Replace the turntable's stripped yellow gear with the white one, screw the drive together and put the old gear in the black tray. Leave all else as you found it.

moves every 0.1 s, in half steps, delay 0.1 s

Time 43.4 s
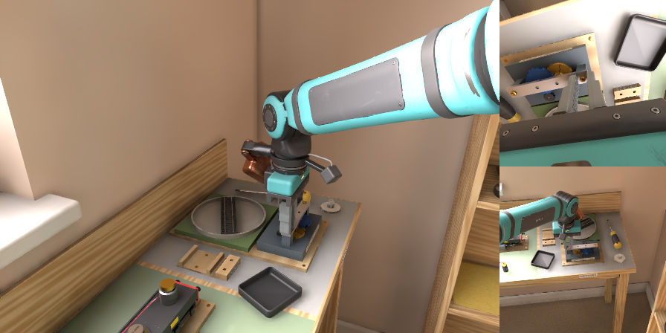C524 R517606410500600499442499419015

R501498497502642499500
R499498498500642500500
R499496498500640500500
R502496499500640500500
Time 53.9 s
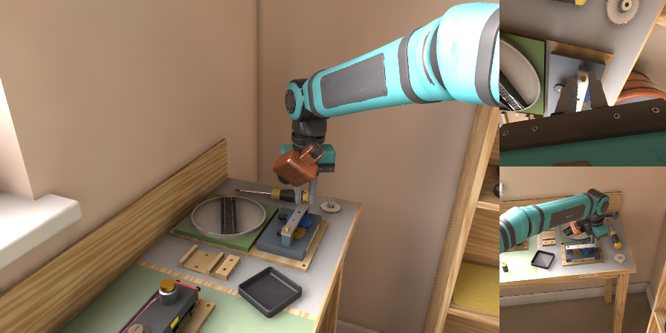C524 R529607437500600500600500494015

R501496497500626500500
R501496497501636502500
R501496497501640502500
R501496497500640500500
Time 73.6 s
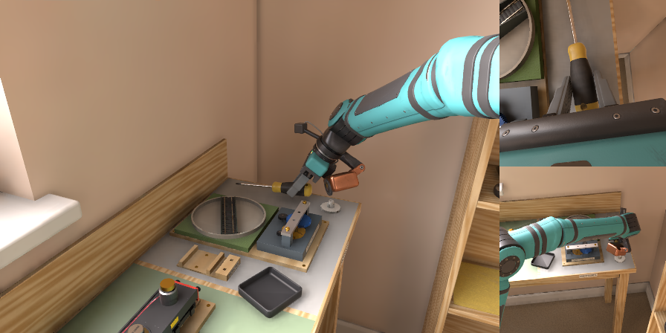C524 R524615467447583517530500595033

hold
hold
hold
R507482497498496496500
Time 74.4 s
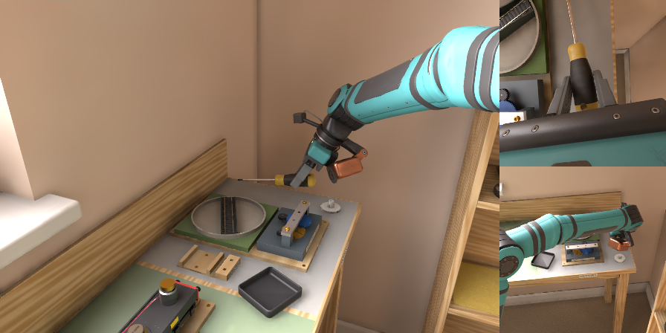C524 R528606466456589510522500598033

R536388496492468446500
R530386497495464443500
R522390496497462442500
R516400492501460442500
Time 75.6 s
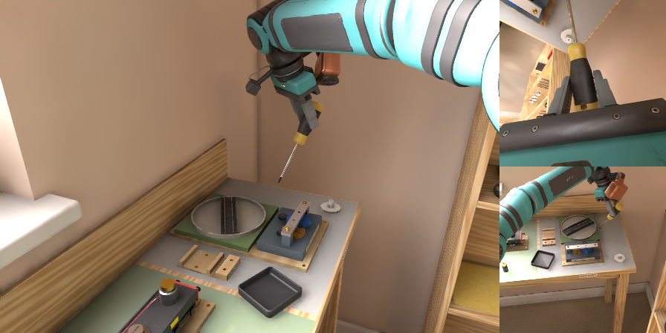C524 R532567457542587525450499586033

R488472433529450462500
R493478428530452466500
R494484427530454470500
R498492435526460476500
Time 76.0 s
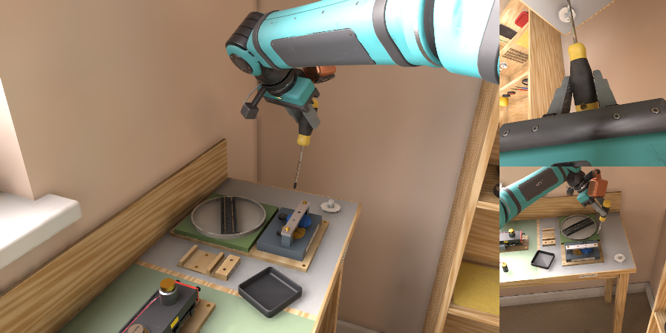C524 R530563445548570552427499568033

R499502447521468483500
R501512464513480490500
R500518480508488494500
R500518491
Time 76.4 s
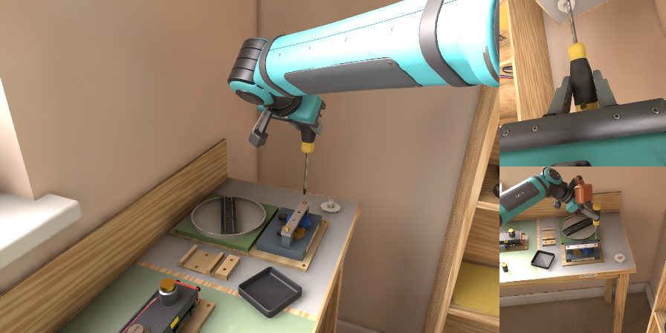C524 R530565438545561566417500556033

R501514497
hold
hold
hold
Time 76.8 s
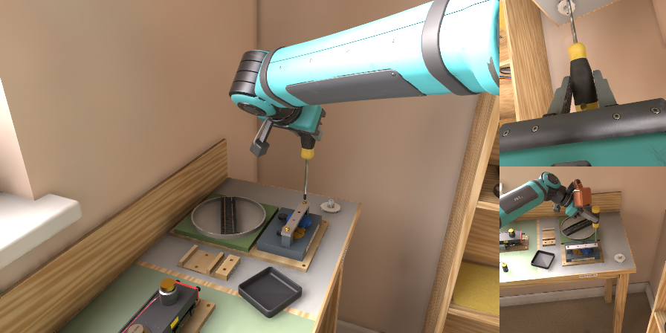C524 R530567438544560567417500556033

hold
R501498497
R503502496
R503504496
R503504496
R501504497
R499504498500496500500
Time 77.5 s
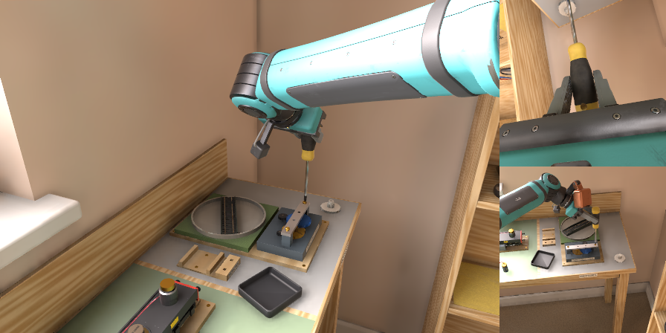C524 R530568438544560567417499556033

R499504498500488500500
R499502498500478500500
R501500497500468500500
R499500498500462500500
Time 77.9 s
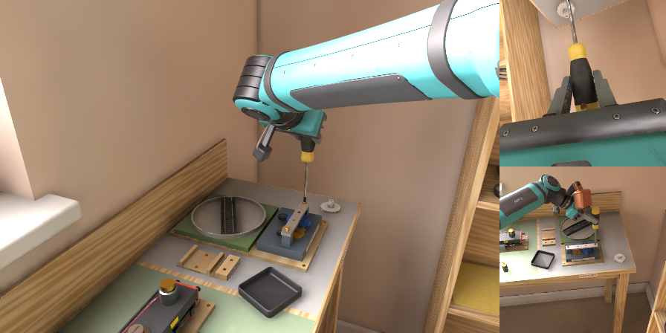C524 R530569438539560570413499549033

R499500498500458500500
R499500498500458500500
R499500498499456498500
R499502498499456498500
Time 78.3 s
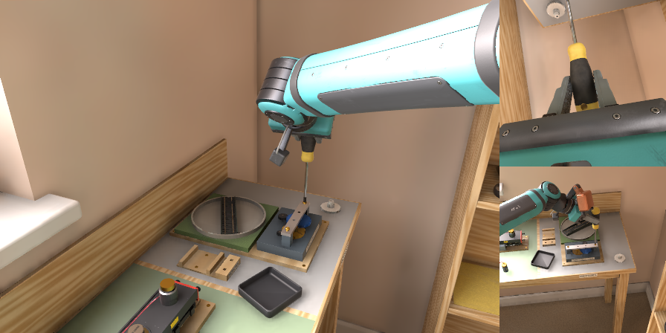C524 R529569438521560578404499527033

R501502497497458499500
R501502497499466498500
R501502497498476496500
R501500497498482496500
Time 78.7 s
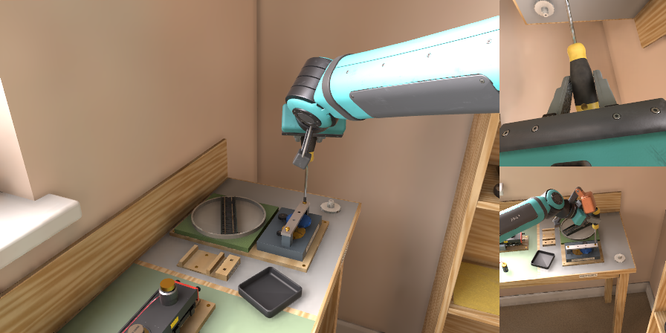C524 R529569438502559580400498504033

R502502499498484496500
R504502498499486498500
R503502496499484498500
R501502497498476496500
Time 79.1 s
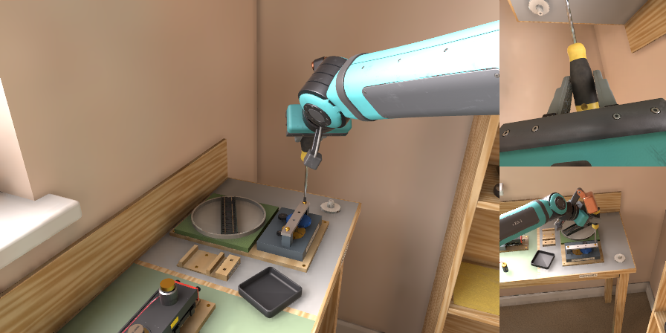C524 R529569439495560580400499495033

R501502497498468496500
R501502497498462496500
R501502497498462496500
R502502499498462496500
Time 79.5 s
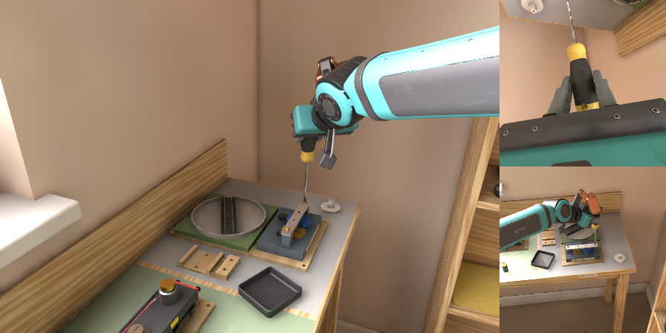C524 R528569438480560578403499476033

R502502499498464496500
R502502499501462497500
R501502497501462497500
R501500497501464497500
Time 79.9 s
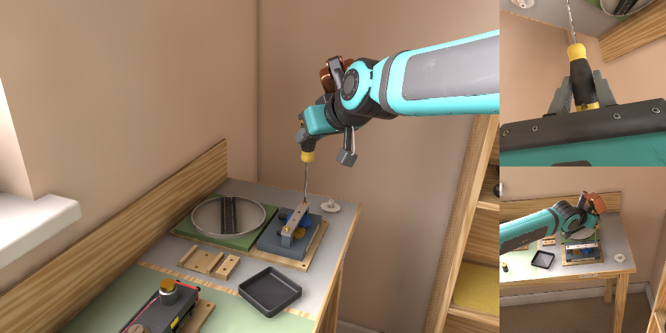C524 R528569438464560571410499456033

R502500499501472497500
R502500499501480497500
hold
hold
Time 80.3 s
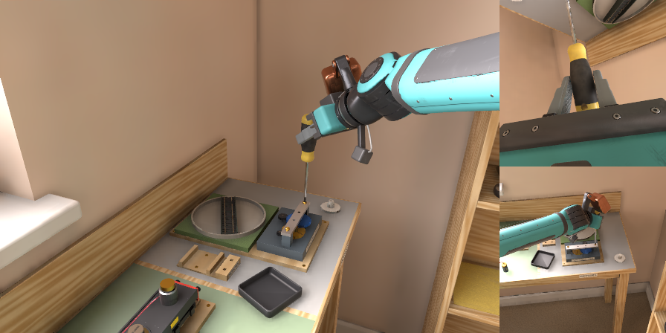C524 R528569438453560565418499442033

hold
hold
R502500499501506497500
R502498499501510497500
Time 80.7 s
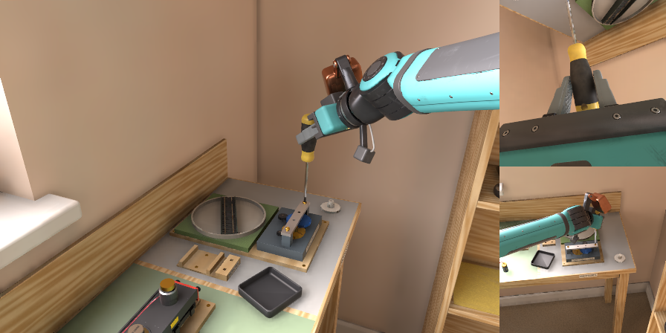C524 R528569438453560565419499442033

R501494497501514497500
R501488497502514499500
R503482496
R503478496502504499500
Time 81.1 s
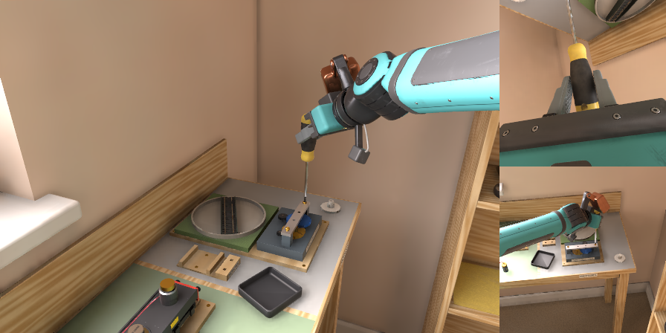C524 R528568438458560568415500448033

R501482497
hold
hold
hold
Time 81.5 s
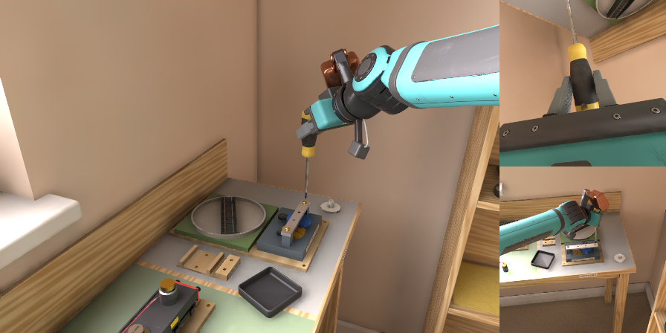C524 R528566438459560568414500448033

R503492496
R502488499500502500500
R498482505497510499500
R495480513495518498500
R491486522489528496500
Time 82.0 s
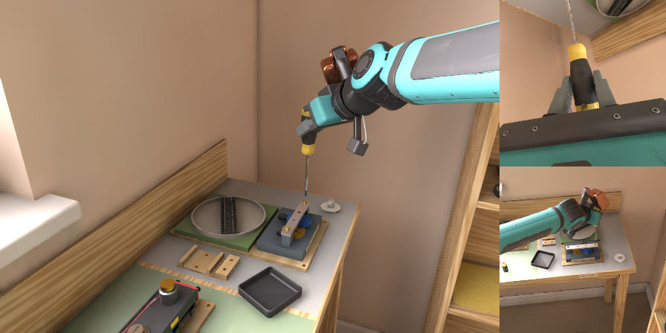C524 R528564439462561569412500452033

R487492528487536495500
R484496536486544493500
R485498543484552494500
R488498550480560496500
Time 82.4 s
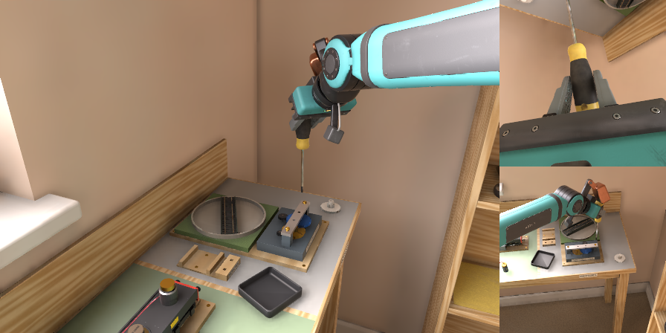C524 R525564445481569570403500474033

R493502554477566498500
R497504559473570499500
R504508560472574502500
R510510559469576506500
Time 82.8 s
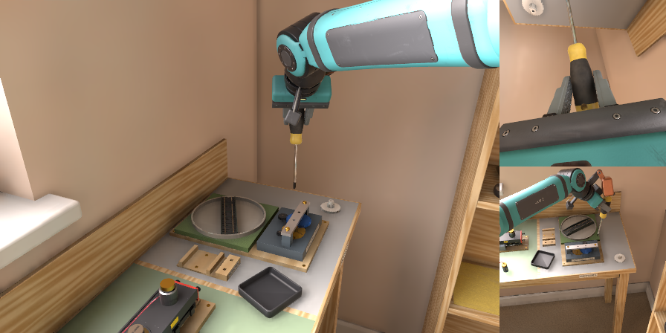C524 R524565455508579561401499514033

R516514557469580510500
R522516551467582514500
R528522544467582520500
R531526536465582525500
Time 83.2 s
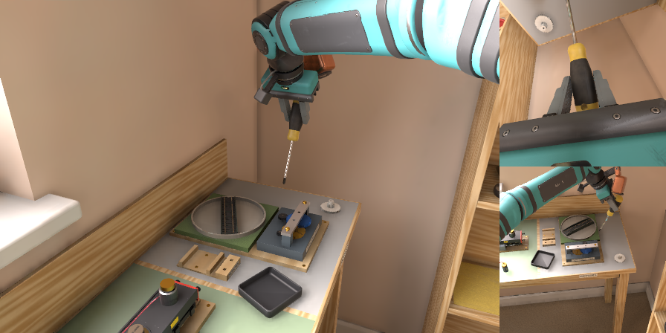C524 R528569466525591533422499562033

R533530527469582532500
R531534519471582536500
R528540507475580541500
R521548497478578546500
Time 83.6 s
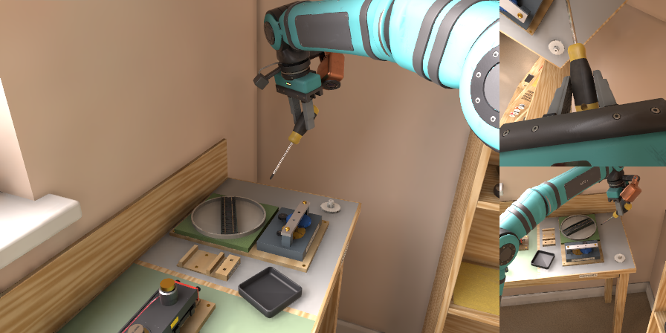C524 R532575469517598510455499589033

R513560490484574550500
R503572483488570554500
R493584481493564556500
R482594482499558558500
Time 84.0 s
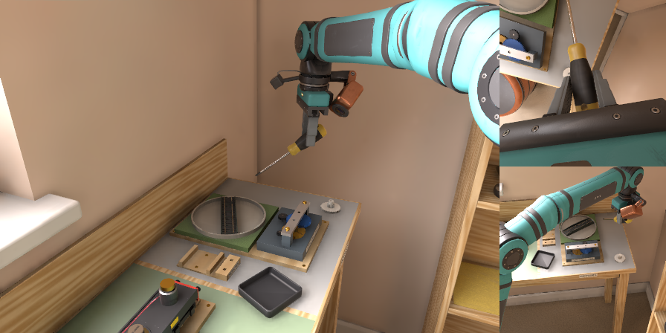C524 R533587467488599500496500600033

R473604486504550560500
R465610492508544558500
R463608497511534552500
R468598502511526541500
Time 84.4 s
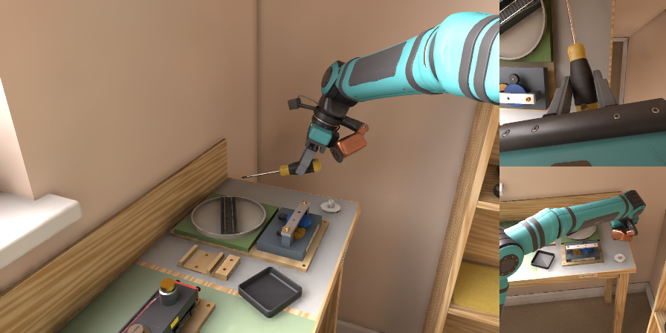C524 R527608466454588512525501597033

R479584503508516527500
R488566503505508515500
R496546500
R499528498
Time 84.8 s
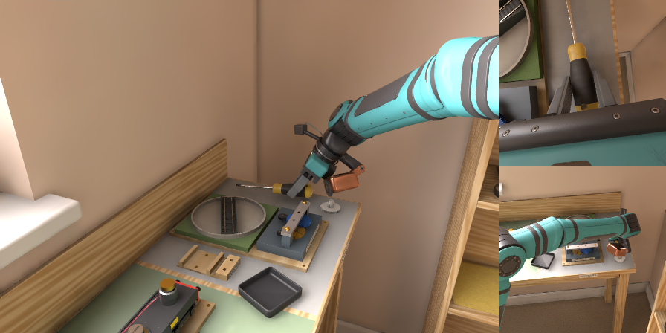C524 R524618467447583516531501595033

R501516497
R501508497
hold
hold
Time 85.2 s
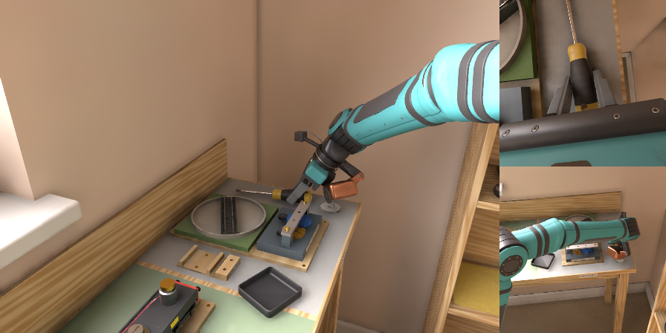C524 R524621467447583517530501595033

hold
R499496498500500500519
hold
hold
hold
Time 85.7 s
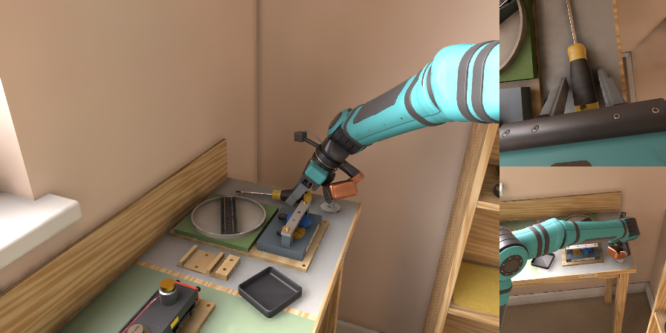C524 R524621467447583516530501595052

R501496497
R501488497
R501474497
R502456499
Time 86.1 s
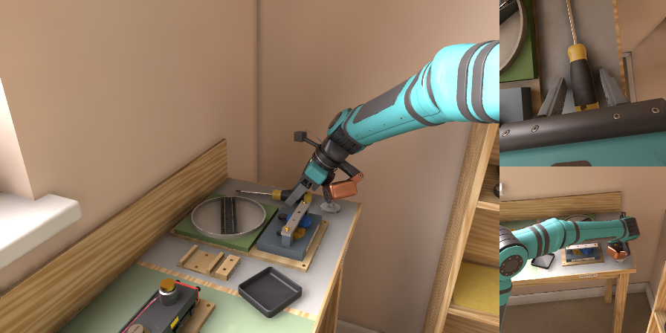C524 R524620467447583516530501595052

R502442495502502499464
R505432487499508494500
R507428472496518486500
R508430452489532477500
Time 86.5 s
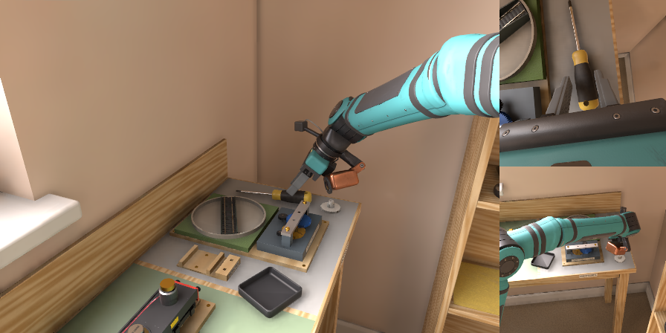C524 R525611466449584518533500594016

R510438433485544467500
R513450416479554461500
R515466406475558461500
R515486400470560461500
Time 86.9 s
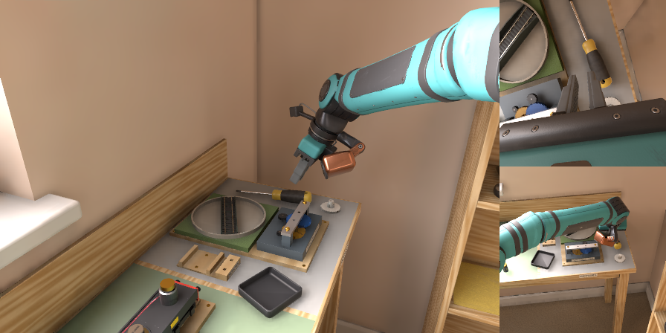C524 R526602455470593519556501583016

R514506403468558464500
R512520419468554469500
R510528442471544476500
R507528468478530486500
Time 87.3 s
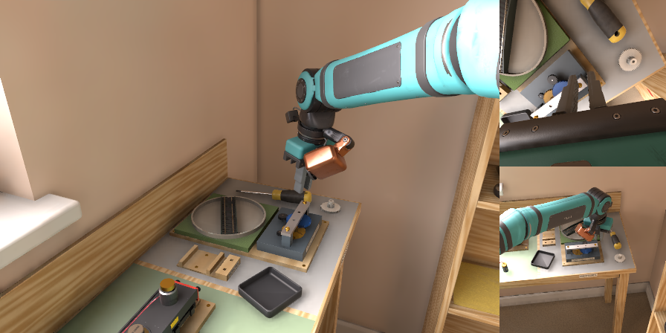C524 R528603440495600508580500560016

R504524485486518493500
R502514495
R503508496
R501502497
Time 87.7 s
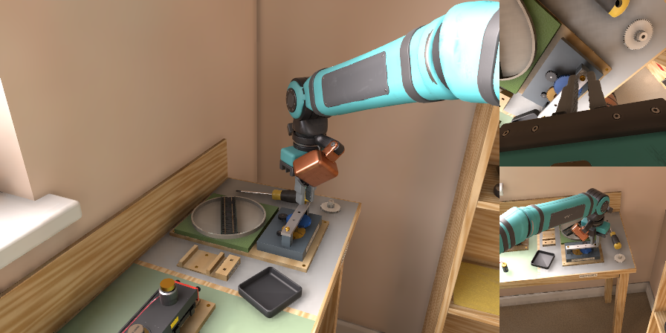C524 R529607437500600500586500551016

hold
hold
R501496497500500500484
hold
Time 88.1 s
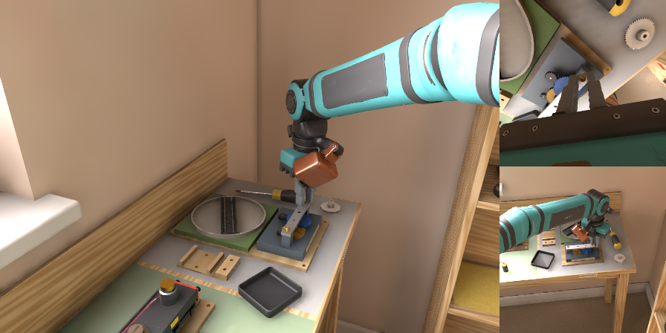C524 R529607437499600500586500551008

hold
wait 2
R501496497500480500500
R501496497500452500500
R501496497500418500500
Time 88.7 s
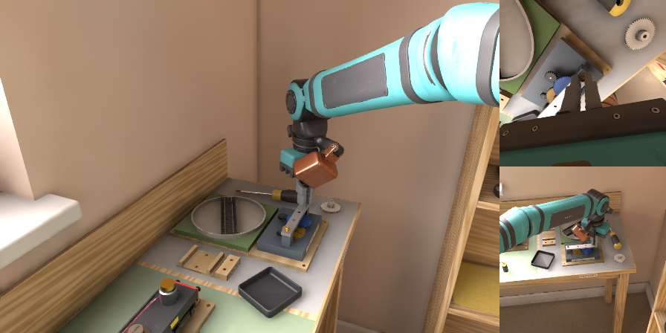C524 R529607437500600500583500555008

R501496497502390499500
R501496497502370499500
R501496497502362499500
R501496497500360500500
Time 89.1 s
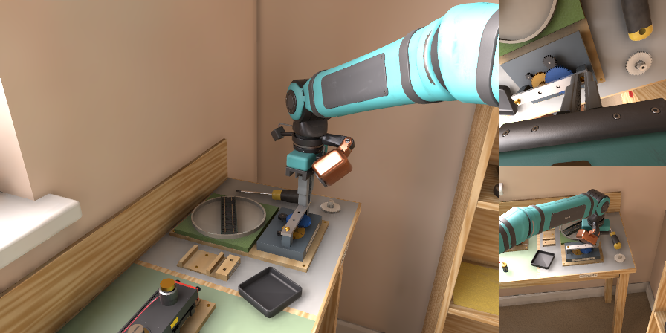C524 R529607437500600500533500594008

R501496497500360500500
R501496497500360500500
R501496497502360499500
R501496497502360499500
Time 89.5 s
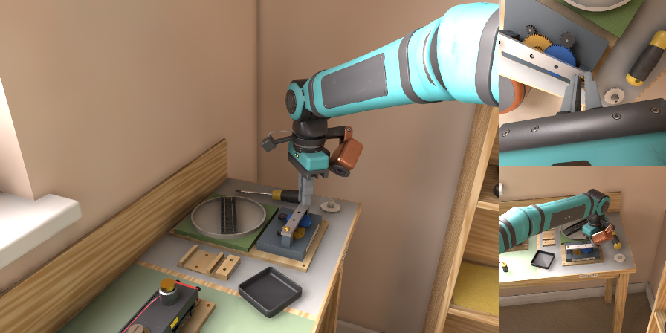C524 R529607437500600500453500588008

R501496497502360499500
R501496497500360500500
R501496497500360500500
R501496497500360500500
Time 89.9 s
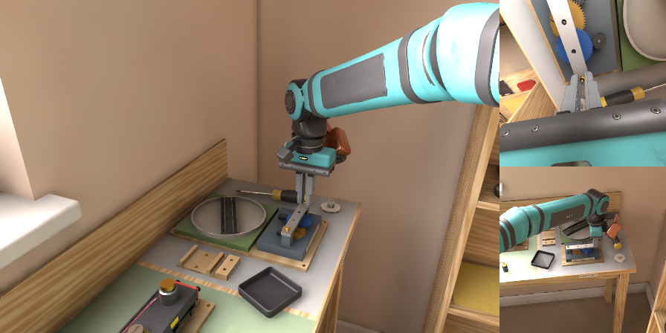C524 R529607437500600500403500525008

R501496497501360502500
R501496497500360500500
R501496497500360500500
R501496497500358500500
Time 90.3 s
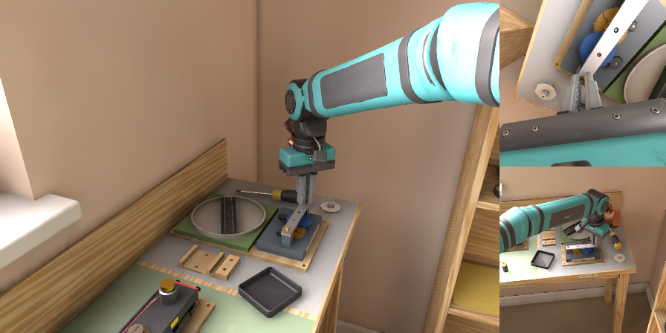C524 R529607437500600500416500445008

R501496497500358500500
R501496497500360500500
R501496497500360500500
R501496497500360500500
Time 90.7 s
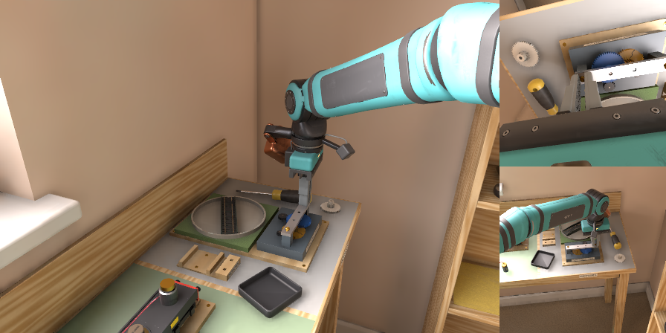C524 R529607437500600501484501401008

R501496497500360500500
R501496497500360500500
R501496497500360500500
R501496497499360498500
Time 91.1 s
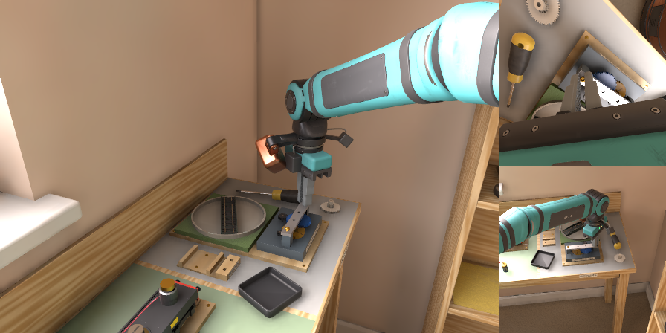C524 R529607437500600501562501422008

R501496497499360498500
R501496497499372498500
R501496497500392500510
R501496497500446500507
